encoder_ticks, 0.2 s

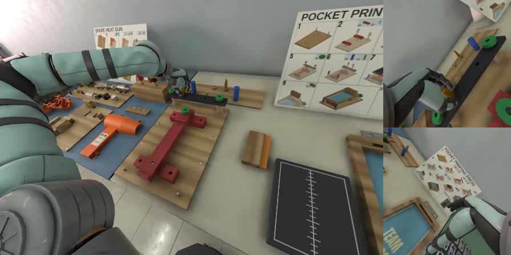R joints 107 91 -62 106 124 -89 51, 540 -272 1085, 0 0 -100, 94 34 0, 81, tips 13 -10 103, 18 89 104, 3 90 105. L joints 127 104 -115 112 90 -54 56, 553 401 945, 8 5 -100, -100 0 -8, 21, tips 13 -22 104, 20 -56 105, 5 -56 104. Torso joints 144. Base. Head 36 35. Camera 200 52 1253, 49 49 -72, 57 -81 -15
3271,3082,1346,3254,3461,1040,2627,81,13,-10,103,18,89,104,3,90,105,3489,3231,745,3327,3074,1436,2680,21,13,-22,104,20,-56,105,5,-56,104,144,0,0,2048,2460,2442

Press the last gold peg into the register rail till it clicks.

3270,3082,1346,3255,3460,1041,2627,81,13,-10,103,18,89,104,3,90,105,3489,3231,745,3327,3073,1437,2680,26,12,-20,105,20,-58,105,5,-58,105,144,0,0,2048,2460,2442
